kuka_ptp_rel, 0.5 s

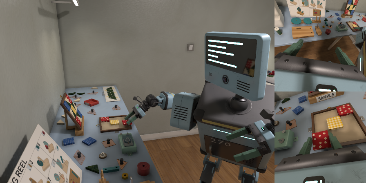R joints -43 2 86 137 -102 42 4, 98 -631 49, 59 -55 -60, -69 -72 -1, 56. L joints 108 28 -34 136 -97 85 29, 391 18 249, 27 -80 -54, -94 -34 3, 110. Torso joints 256. Base. Camera 1061 41 637, -81 -50 -31, -53 85 0

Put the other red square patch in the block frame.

R: PTP_REL {A1 0.56, A2 0.41, A3 -0.72, A4 0.13, A5 -2.77, A6 0.42, A7 2.14}
R: GRIP(50.9)
